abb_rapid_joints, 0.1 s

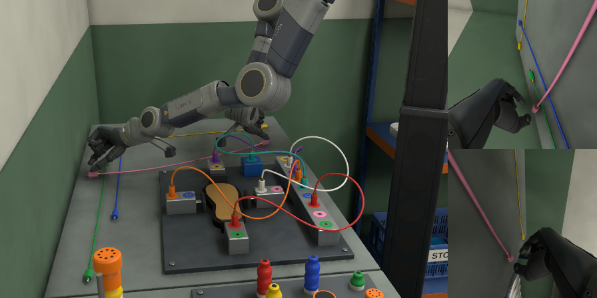R joints -29 54 -124 39 73 -103 112, 329 -92 36, -43 -61 -66, 75 -65 11, 10, tips 15 29 124, 15 65 126, 6 43 74, -10 41 65, -21 39 59. L joints 30 31 -51 39 -5 -1 -25, 665 284 36, 57 48 -67, -70 70 -10, 11, tips 15 -29 124, 15 -65 126, 7 -44 74, -10 -40 66, -21 -39 59. Torso joints 760. Base. Camera -140 1314 593, 36 -85 -38, -92 -39 0
T_ROB_R: MoveAbsJ [-28.7,54.4,-123.7,39.3,72.8,-103.2,111.5], vmax, fine, tool0;
T_ROB_R: g_MoveTo 10.4;
T_ROB_R: Set_thumb [14.8,28.8,124.5];
T_ROB_R: Set_index [14.9,65.3,125.6];
T_ROB_R: Set_middle [6.1,43.1,74.2];
T_ROB_R: Set_ring [-9.8,40.6,65.4];
T_ROB_R: Set_little [-21.4,38.9,58.8];
T_ROB_L: MoveAbsJ [30.2,31.1,-50.8,39.2,-4.9,-0.9,-25.2], vmax, fine, tool0;
T_ROB_L: g_MoveTo 10.9;
T_ROB_L: Set_thumb [14.9,-28.5,124.1];
T_ROB_L: Set_index [15.2,-65.1,125.6];
T_ROB_L: Set_middle [6.6,-43.8,73.9];
T_ROB_L: Set_ring [-10.2,-40.4,65.8];
T_ROB_L: Set_little [-21.2,-39.2,59.2];
Set_torso [759.8];
Set_base [0.0,0.0,0.0];

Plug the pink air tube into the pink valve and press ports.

T_ROB_R: MoveAbsJ [-30.0,53.3,-125.2,40.1,70.4,-101.4,110.8], vmax, fine, tool0;
T_ROB_R: g_MoveTo 6.5;
T_ROB_R: Set_thumb [14.8,29.8,124.5];
T_ROB_R: Set_index [14.9,64.3,125.6];
T_ROB_R: Set_middle [6.1,44.1,74.2];
T_ROB_R: Set_ring [-9.8,40.6,65.2];
T_ROB_R: Set_little [-21.2,39.1,58.7];
T_ROB_L: MoveAbsJ [34.8,33.8,-63.1,38.4,-1.3,2.1,-21.6], vmax, fine, tool0;
T_ROB_L: g_MoveTo 5.4;
T_ROB_L: Set_thumb [14.9,-30.5,124.1];
T_ROB_L: Set_index [15.2,-63.1,125.6];
T_ROB_L: Set_middle [6.5,-43.8,74.0];
T_ROB_L: Set_ring [-10.4,-40.6,65.2];
T_ROB_L: Set_little [-21.5,-39.3,58.9];
Set_base [-0.1,0.0,0.0];
